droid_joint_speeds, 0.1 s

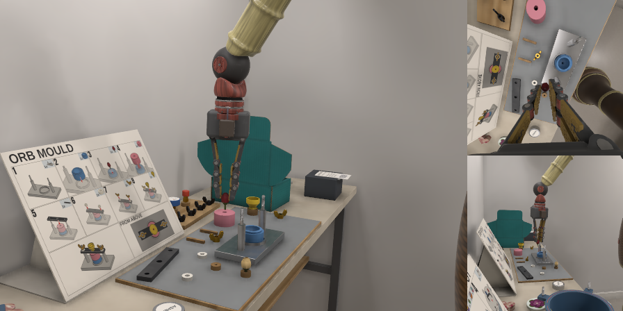R joints -19 50 8 87 1 35 -122, 659 225 983, 0 1 -100, -63 -77 -1, 18. Torso joints 418. Camera -197 811 1259, 80 -57 -19, -57 -82 4

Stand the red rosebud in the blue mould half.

[0.26, -0.02, 0.11, 0.10, 0.00, -0.19, -0.26, 0.87, 0.000]
